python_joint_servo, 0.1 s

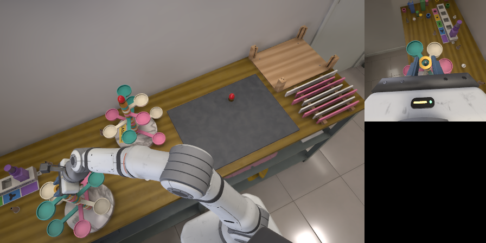R joints -47 23 102 58 28 99, 435 535 333, 11 70 -71, 99 -15 0, 31. Torso joints 611. Base. Camera 33 199 1193, 46 -17 -87, -42 -91 -5
arm.servo_j([-0.825, 0.406, 1.779, 1.016, 0.481, 1.728])
arm.gripper.move(0.031)
torso.move(0.611)
base.move(0.000, 0.000, 0.000)

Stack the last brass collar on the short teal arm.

arm.servo_j([-0.825, 0.412, 1.784, 1.036, 0.474, 1.706])
arm.gripper.move(0.027)
